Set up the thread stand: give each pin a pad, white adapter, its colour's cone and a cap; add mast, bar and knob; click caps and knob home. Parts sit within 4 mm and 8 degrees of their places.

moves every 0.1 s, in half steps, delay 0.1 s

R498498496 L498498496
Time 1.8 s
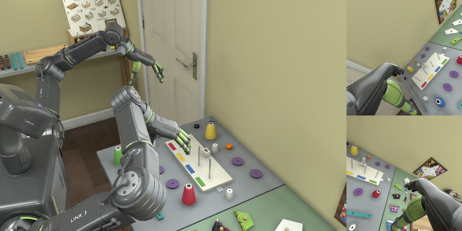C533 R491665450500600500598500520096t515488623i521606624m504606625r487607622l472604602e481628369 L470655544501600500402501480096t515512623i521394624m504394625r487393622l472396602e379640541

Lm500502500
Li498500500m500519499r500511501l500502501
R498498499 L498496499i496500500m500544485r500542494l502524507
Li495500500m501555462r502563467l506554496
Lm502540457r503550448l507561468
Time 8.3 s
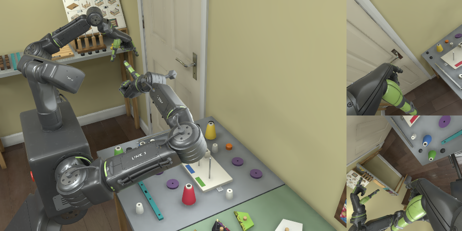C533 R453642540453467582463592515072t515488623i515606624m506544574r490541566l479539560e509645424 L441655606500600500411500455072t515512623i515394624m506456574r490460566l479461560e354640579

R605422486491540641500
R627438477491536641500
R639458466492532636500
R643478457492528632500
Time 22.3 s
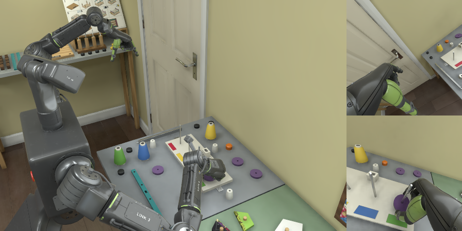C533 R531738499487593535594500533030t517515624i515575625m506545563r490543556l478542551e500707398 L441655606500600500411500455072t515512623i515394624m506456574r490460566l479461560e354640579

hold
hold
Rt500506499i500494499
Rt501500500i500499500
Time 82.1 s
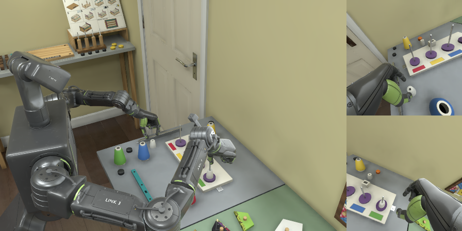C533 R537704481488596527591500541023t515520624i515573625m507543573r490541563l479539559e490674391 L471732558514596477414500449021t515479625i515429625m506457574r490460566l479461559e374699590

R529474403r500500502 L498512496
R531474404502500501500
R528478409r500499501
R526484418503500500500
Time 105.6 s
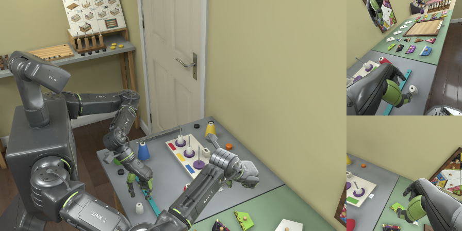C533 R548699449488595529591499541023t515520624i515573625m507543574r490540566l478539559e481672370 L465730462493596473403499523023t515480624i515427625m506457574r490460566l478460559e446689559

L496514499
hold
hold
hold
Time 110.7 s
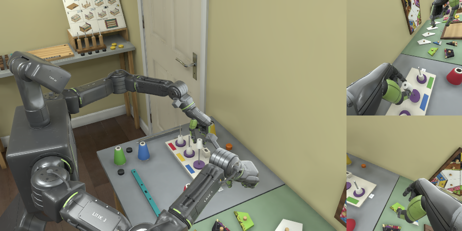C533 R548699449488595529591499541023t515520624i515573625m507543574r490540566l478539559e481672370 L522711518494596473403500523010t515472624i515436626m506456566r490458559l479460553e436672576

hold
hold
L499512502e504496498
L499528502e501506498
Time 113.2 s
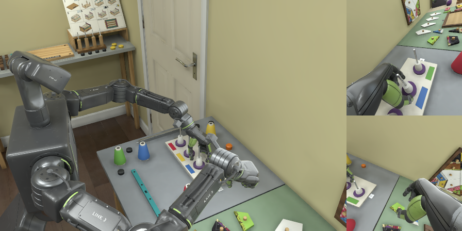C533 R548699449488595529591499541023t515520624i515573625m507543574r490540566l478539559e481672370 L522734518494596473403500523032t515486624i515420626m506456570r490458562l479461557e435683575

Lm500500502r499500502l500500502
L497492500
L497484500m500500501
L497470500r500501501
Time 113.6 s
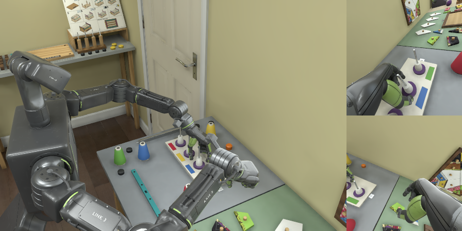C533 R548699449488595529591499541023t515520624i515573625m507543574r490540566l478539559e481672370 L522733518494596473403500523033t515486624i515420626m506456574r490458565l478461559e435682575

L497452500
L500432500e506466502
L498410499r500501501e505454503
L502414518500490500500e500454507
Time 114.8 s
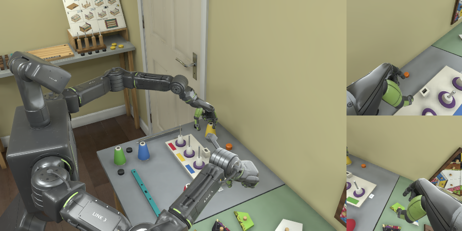C533 R548699449488595529591499541023t515520624i515573625m507543574r490540566l478539559e481672370 L532714548506596473402500478033t515486624i515420626m506456574r490460566l478461559e431671580

L523514585501464498500e509496494
L522516577501466498500
L516514563501472498500
L509518543502482501500
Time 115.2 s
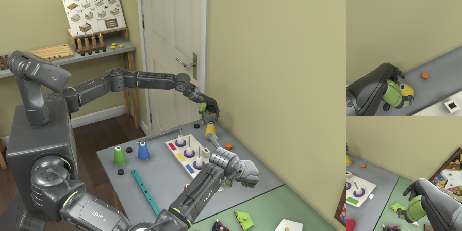C533 R548699449488595529591499541023t515520624i515573625m507543574r490540566l478539559e481672370 L537717566513596475411500454033t515486624i515420626m506456574r490460566l478461559e432671579

L505516523502490501500
L501514508
L499506502501498498500
hold
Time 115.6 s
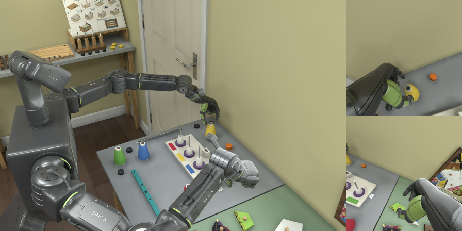C533 R548699449488595528591499541023t515520624i515573625m507543574r490540566l478539559e481672370 L539721571514596476415499448033t515486624i515420626m506456574r490460566l478461559e433673578

L497496500
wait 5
L498496499
hold
hold
L498498499
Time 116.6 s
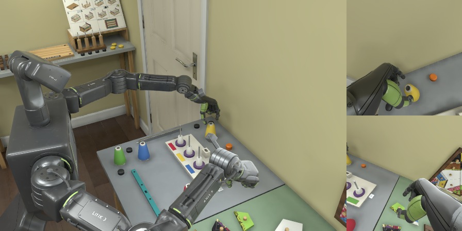C533 R548699449488595529591499541023t515520624i515573625m507543574r490540566l478539559e481672370 L539721571514596477415500448033t515486624i515420626m506456574r490460566l478461559e433673578

hold
L497500498
L497512498
L498524499
L498532499
L498534499
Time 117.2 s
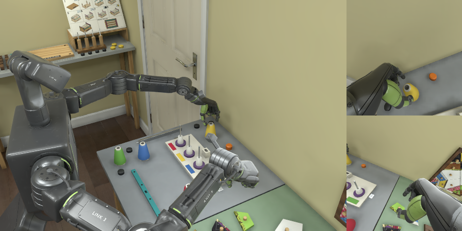C533 R548699449488595529591499541023t515520624i515573625m507543574r490540566l478539559e481672370 L539725570514596477415500448033t515486624i515420626m506456574r490460566l478461559e434675578

L498528499
L496522499
L497510500
hold
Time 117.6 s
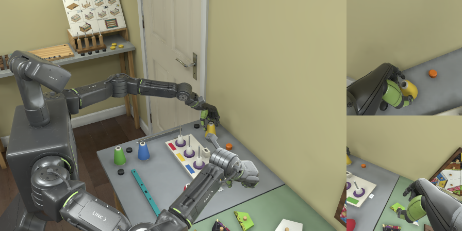C533 R548699449488595529591499541023t515520624i515573625m507543574r490540566l478539559e481672370 L539731570514596477415500448033t515486624i515420626m506456574r490460566l478461559e434678577

hold
hold
Lt500488500i500512500
L498496499
L497482498t500489500i500513500
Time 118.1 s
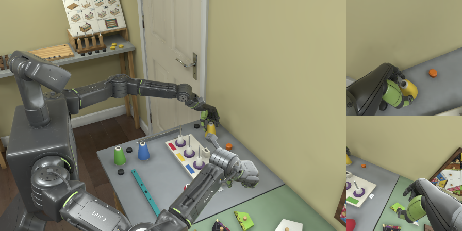C533 R548699449488595529591499541023t515520624i515573625m507543574r490540566l478539559e481672370 L539731570514596477415500448029t515484625i515423626m506456574r490460566l478461559e434678577

L493464495t500500499i500503499
L482444480t500496499i501507498m500500498r500499498l501500499
L467432460t500490498i501510497m500500497r500500497l501500497e481462521
L453428445t501488498i501510498m500500497
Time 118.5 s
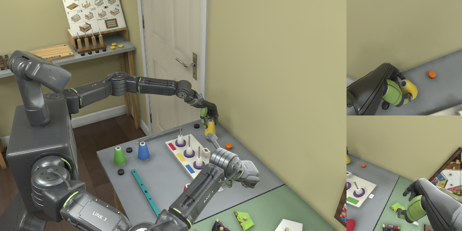C533 R548699449488595528591499541023t515520624i515573625m507543574r490540566l478539559e481672370 L538725568515596477415500448022t515480625i515429626m506456574r490460566l479461559e432675579

L446430435499500502500t501486497i501511497m500500497r500500497l501500497
L443434428m500500497r500500497
L443436428i502512497m500500497l500500498
L443438428t501488498m500500497r500500497l500500498
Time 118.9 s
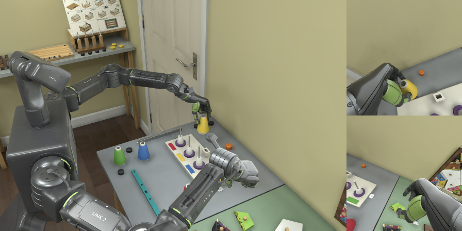C533 R547699449488595529591499541023t515520624i515573625m507543574r490540566l478539559e481672370 L527710555515596477415500447020t515478624i515430625m507456570r490460562l479461556e427667584

L443440428
L450452440m500500497r500499497l500499498
L462468453e502478497
L475488470m500500497r500499498l500499498
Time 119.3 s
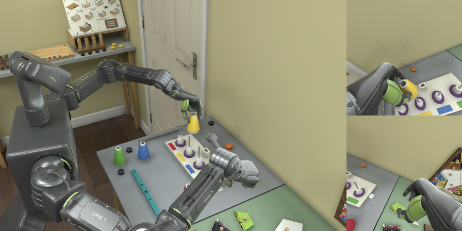C533 R548699449488595529591499541023t515520624i515573625m507543574r490540566l478539559e481672370 L516698541515596477415501447020t515478624i516430625m507456566r490460559l479460553e425663585

L486504482
hold
Li501512498m500499499r500499499l500499499
L497498500
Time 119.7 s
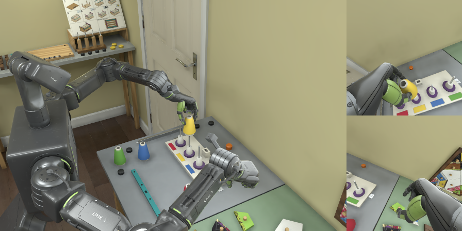C533 R548699449488595529591499541023t515520624i515573625m507543574r490540566l478539559e481672370 L513698536515596476415500447020t515478624i516430625m507456564r490459557l478459552e425661585

hold
Lr500498499
hold
hold
L499508502
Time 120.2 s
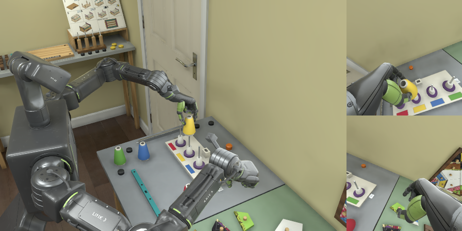C533 R548699449488595529591499541023t515520624i515573625m507543574r490540566l478539559e481672370 L512698536515596476415500447021t515478624i515430626m507455563r490457556l478458551e425661585

L499522502
L497536500
L497546500
L497552500
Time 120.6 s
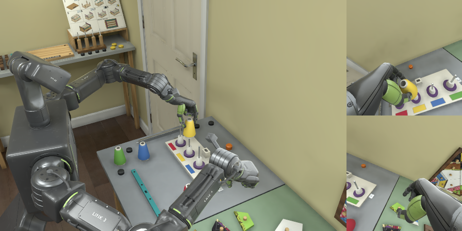C533 R548699449488595529591499541023t515520624i515573625m507543574r490540566l478539559e481672370 L513702536514596476415500447021t515478624i515430626m507455563r490457556l478458551e424663585

L497554500
L498554499
L497552500
L497544500e501514498
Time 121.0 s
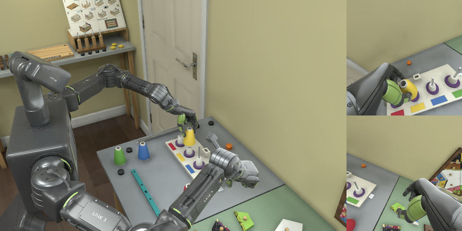C533 R548699449488595529591499541023t515520624i515573625m507543574r490540566l478539559e481672370 L513714536514596476415500448021t515478624i515430626m507455563r490457556l478458551e424669585

L497536500
L498524499
L498516499
L497506500
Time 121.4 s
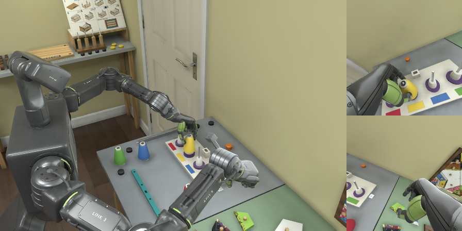C533 R548699449488595529591499541023t515520624i515573625m507543574r490540566l478539559e481672370 L513723536515596476415500448021t515478624i515430626m507455563r490457556l478458551e424672585

L497500500
L497498500502500501500
hold
hold
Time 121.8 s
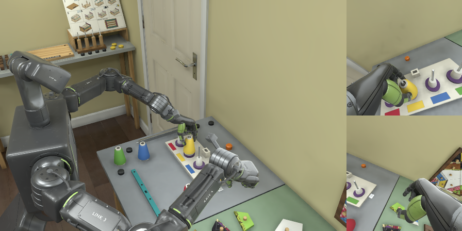C533 R548699449488595529591499541023t515520624i515573625m507543574r490540566l478539559e481672370 L512724536514596476415500448021t515478624i515430626m507455563r490457556l478458551e424673585

Lt501491498i501509498
Lt500497500i500503500
Lt500501500i500499500
Lt500503500i500497500
Lt500505500i500495500
Lt500508500i500491500m500501505r500502504l500501504
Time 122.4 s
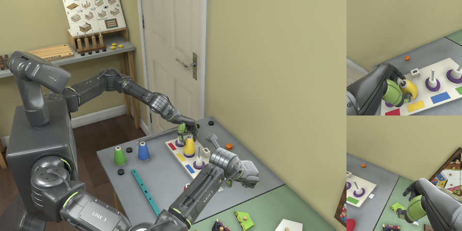C533 R548699449488595529591499541023t515520624i515573625m507543574r490540566l478539559e481672370 L512724536514596477415500448025t515481625i515427626m507455563r490457556l478458551e424673585

Lt500505500i500493500m500501506l500501503
Li500497500m500500506r500502507l501502506
Lm500500506r500500504l500500503
Lm500500505r500500502l500500503
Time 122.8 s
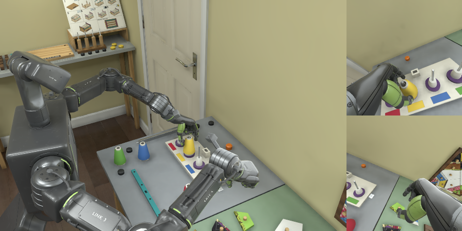C533 R548699449488595529591499541023t515520624i515573625m507543574r490540566l478539559e481672370 L512724536514596477415500448033t515486625i515420626m507456569r490459562l478460556e424673585

L497496500r500500502l500500502
L498488499
L498476499m500500501r500500502
L498458499r500500502l501500501
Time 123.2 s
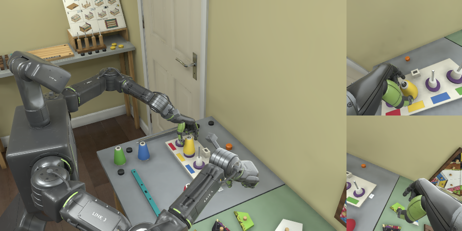C533 R548699449488595529591499541023t515520624i515573625m507543574r490540566l478539559e481672370 L513723536514596477415500448033t515487625i515420626m507456574r490459564l478460558e424673585

L492446501500502500500
L463448501500516500500r500501501
L430460499500530500500l500501501
L407482500498536499500e418490540
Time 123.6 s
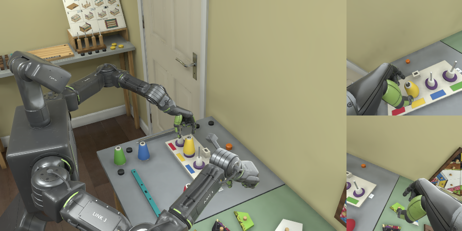C533 R548699449488595529591499541023t515520624i515573625m507543574r490540566l478539559e481672370 L507713536512596476411500454033t515487625i515420626m507456574r490460566l479460559e422669587

L398500501498536499500e406496539
L397512500497538500500e405504531
L396516498499538502500e404502525
L398516499500538500500
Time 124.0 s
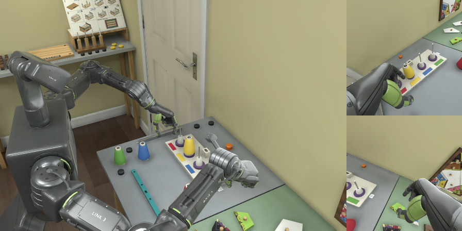C533 R547699449488595529591499541023t515520624i515573625m507543574r490540566l478539559e481672370 L486713536505596473402500480033t515487625i515420626m507456574r490460566l479461560e402668594

L401516498498536499500
L416516497497532500500
L435518498499524502500
L461520499499516502500
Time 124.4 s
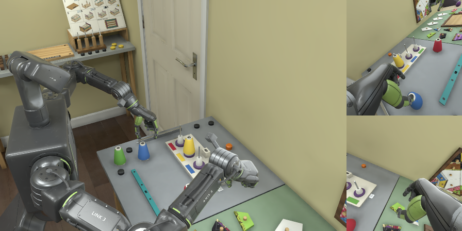C533 R547699449488595529591499541023t515520624i515573625m507543574r490540566l478539559e481672370 L466717536499596472400501505033t515487625i515420626m507456574r490460566l479461560e382668597

L481520499
L493512500500502500500
hold
hold
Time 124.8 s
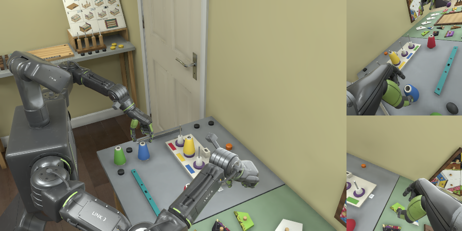C533 R548699449488595528591499541023t515520624i515573625m507543574r490540566l478539559e481672370 L463721536497596472401500510033t515487625i515420626m507456574r490460566l479461560e377669597

hold
hold
L498510499
L496524499
L496532499
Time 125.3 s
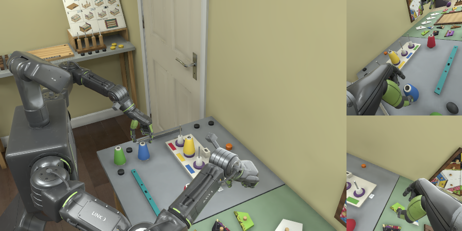C533 R548699449488595528591499541023t515520624i515573625m507543574r490540566l478539559e481672370 L462722536497596472401500510033t515487625i515420626m507456574r490460566l479461560e377669597

L497532500
L498528499
L498522499
L497512500
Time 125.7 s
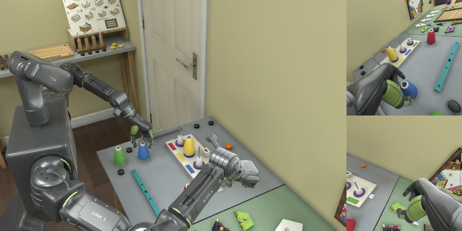C533 R548699449488595528591499541023t515520624i515573625m507543574r490540566l478539559e481672370 L462729536497596472401500510033t515487625i515420626m507456574r490460566l479461560e377670597

hold
hold
hold
Lt500488500i500512500
L498496499
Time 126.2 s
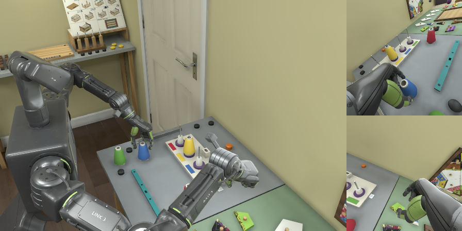C533 R548699449488595528591499541023t515520624i515573625m507543574r490540566l478539559e481672370 L462730536497596472401500510030t515484625i515423626m507456574r490460566l479461560e377671597

L498484499t500488500i500514500
L504468498500498500500t500495500i500504499
L522452493500490500500t500496499i501508498m500500499l500500499
L543444484500482500500t501491497i502511496m500500497r500500497l501500497
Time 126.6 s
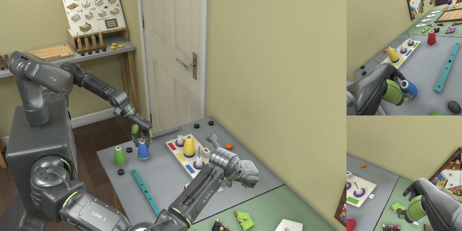C533 R547699449488595528591499541023t515520624i515573625m507543574r490540566l478539559e481672370 L463726536498596472400500509020t515478625i515430626m507456574r490460566l479461560e377670597

L565444477502476501500t501488497i502513497
L579448475502474501500m500500497r500500497l501499497e601488493
L586450473500474500500t501486497i501512497m500500497r500500497l501500497
L587452471501472498500m500500497l500500498
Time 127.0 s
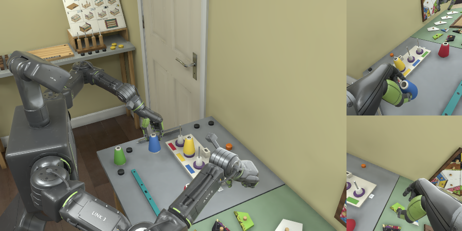C533 R548699449488595528591499541023t515520624i515573625m507543574r490540566l478539559e481672370 L478715531502596472400499491019t515478625i515432626m507456571r491460563l479461556e393669596

L585454470503472500500m500500497r500500497l500500498
L586454473503472500500t501488497m500500497r499500497l500500498
L586454473500474500500e593474456
L586454473500474500500t500488498i502513497m500500497r500499498l500499498
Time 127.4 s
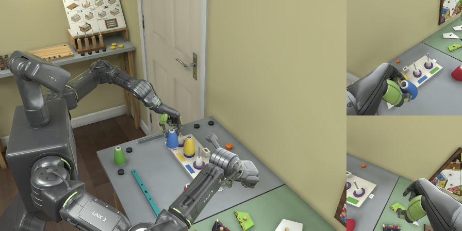C533 R548699449488595528591499541023t515520624i515573625m507543574r490540566l478539559e481672370 L500704524508596474405499468019t515478624i515432625m507456566r490460559l479461553e420664587

L584456471501472498500
L583458473501474498500
L567470479501480498500t501487497m500499498r499499499l500499499
L548482485501484498500
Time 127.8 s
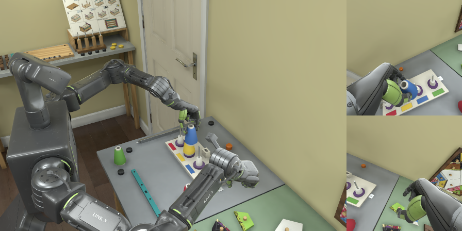C533 R548699449488595529591499541023t515520624i515573625m507543574r490540566l478539559e481673370 L517696519512596476413499452020t515478624i515432625m507456564r490459557l479460552e436659575

L529498491
L514508498t501488498r500498499l500499499
L502508501
L499502502
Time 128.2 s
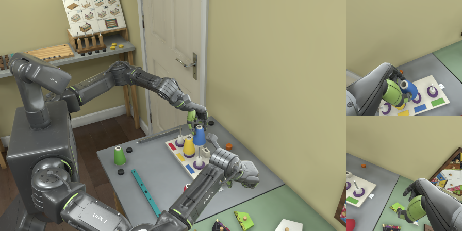C533 R548699449488595529591499541023t515520624i515573625m507543574r490540566l478539559e481673370 L522697517514596477414500448020t515478624i515432625m507455563r490457556l478458551e440660572

L497500500498498499500
L497498500
L496496502500500500500
hold
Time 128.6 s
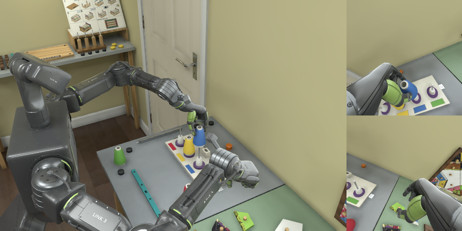C533 R548699449488595529591499541023t515520624i515573625m507543574r490540566l478539559e481673370 L522697517514596476415500448020t515478624i515432625m507455563r490457556l478458551e440660572

hold
L497498500
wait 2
L500508500
L500522500
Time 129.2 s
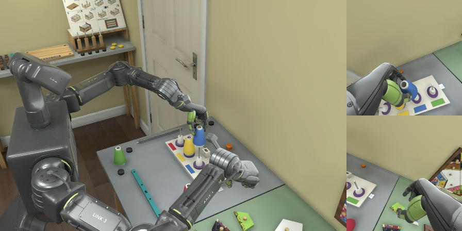C533 R548699449488595529591499541023t515520624i515573625m507543574r490540566l478539559e481673370 L522697517514596477415500448020t515478624i515432625m507455563r490457556l478458551e440660572

L499538502
L499548502
L499552502
L497554500
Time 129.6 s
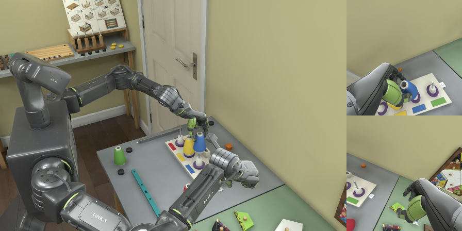C533 R548699449488595529591499541023t515520624i515573625m507543574r490540566l478539559e481673370 L523706517514596477415500448020t515478624i515432625m507455563r490457556l478458551e440664572

L496556502
L496554502e501524498
L497546500e502518497
L497536500t501487497i502512497e502516497
